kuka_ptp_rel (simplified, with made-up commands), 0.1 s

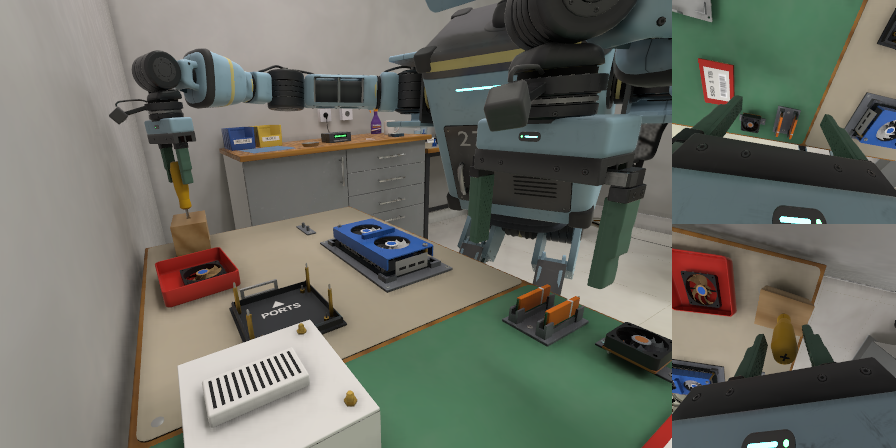R joints 124 48 -88 50 89 -97 -2, 618 -495 162, 0 1 -100, 8 -100 -1, 50. L joints 118 32 -83 86 -91 97 -146, 571 173 138, 0 0 -100, -35 -94 0, 110. Torso joints 381. Base. Camera 912 239 274, -69 -65 -32, -67 74 -6

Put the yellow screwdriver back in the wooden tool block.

R: PTP_REL {A1 1.87, A2 -0.67, A3 0.61, A4 -1.18, A5 -0.48, A6 -2.28, A7 -0.51}
